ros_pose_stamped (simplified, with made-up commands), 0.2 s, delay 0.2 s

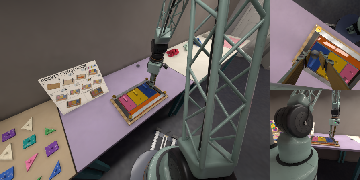R 621 -95 103, 2 -1 -100, -77 63 -2, 41. Base. Head -13 48. Camera 56 192 705, 66 -15 -74, -23 -97 0
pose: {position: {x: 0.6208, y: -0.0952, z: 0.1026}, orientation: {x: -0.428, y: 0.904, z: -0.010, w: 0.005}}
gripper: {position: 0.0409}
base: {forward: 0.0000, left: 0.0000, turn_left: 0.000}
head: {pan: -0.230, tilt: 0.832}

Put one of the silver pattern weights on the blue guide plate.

pose: {position: {x: 0.5958, y: -0.0806, z: 0.0809}, orientation: {x: -0.428, y: 0.904, z: -0.002, w: -0.001}}
gripper: {position: 0.0314}
base: {forward: -0.0001, left: 0.0001, turn_left: 0.000}
